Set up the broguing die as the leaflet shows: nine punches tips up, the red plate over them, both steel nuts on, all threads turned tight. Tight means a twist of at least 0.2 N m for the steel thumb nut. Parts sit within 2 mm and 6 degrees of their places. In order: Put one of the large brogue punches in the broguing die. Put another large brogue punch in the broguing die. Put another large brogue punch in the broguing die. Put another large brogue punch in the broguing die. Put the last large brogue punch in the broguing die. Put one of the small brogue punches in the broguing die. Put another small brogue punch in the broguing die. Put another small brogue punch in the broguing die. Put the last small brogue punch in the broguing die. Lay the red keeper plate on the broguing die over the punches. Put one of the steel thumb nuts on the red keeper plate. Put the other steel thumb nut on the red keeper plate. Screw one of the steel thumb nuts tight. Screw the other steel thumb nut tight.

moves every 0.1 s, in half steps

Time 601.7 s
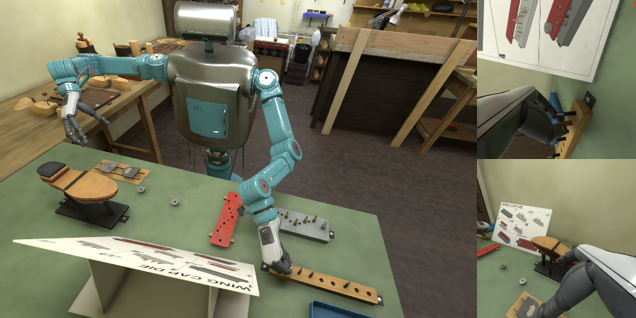C542 R385608400556582491483500401096t515488623i521606624m504606625e340588496 L540645309565574481517510598000t515464624i516444626m507456568e550625402

L500462522
L501470544500498500500e531504511
L500486574m500500497
L498498594502496500500
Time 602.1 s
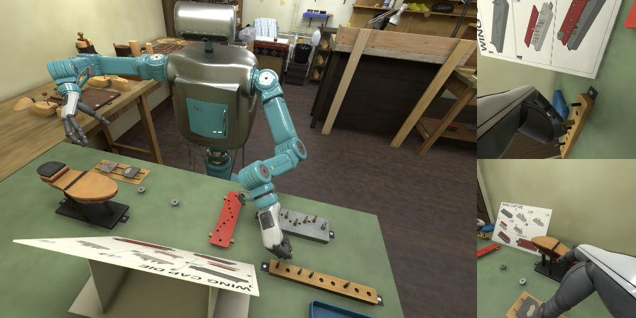C542 R385608400557582491483500401096t515488623i521606624m504606625e340588496 L540639318565574481517510598000t515464624i516444626m507456565e556626404

L499500602
L498502604500496500500
L498502604500494500500
L499502600
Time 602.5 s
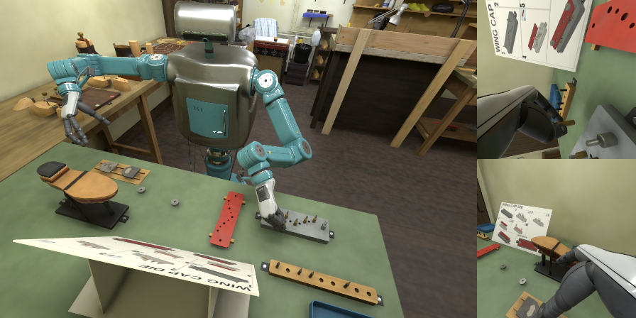C542 R385608400557582491483500401096t515488623i521606624m504606625e340588496 L540639339565574483514511598000t515464624i516444626m507456564e564632413

L500502593502496500500
L500508572502496500500e519508524
L499518542
L500520516
